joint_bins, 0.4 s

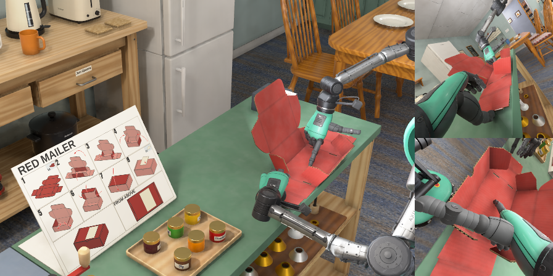R joints 105 35 -115 96 103 -56 -32, 473 -94 836, -2 -37 -93, 5 93 -37, 76, tips 122 2 32, 28 150 87, 6 34 82, -9 30 78, -19 32 72. L joints 3 48 4 98 118 -69 -80, 442 249 855, 20 -55 -81, -27 76 -59, 56, tips 15 -12 124, 21 -83 126, 4 -83 125, -12 -83 122, -27 -84 111. Torso joints 233. Base. Camera -159 1433 1805, 51 -70 -50, -80 -60 1

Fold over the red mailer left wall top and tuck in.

128 128 128 128 128 128 128 191 128 128 128 127 128 128 128 128 128 128 128 128 128 128 128 128 127 126 130 126 130 130 157 128 128 128 128 128 128 128 128 128 128 128 128 128 128 128 128 128 128 128
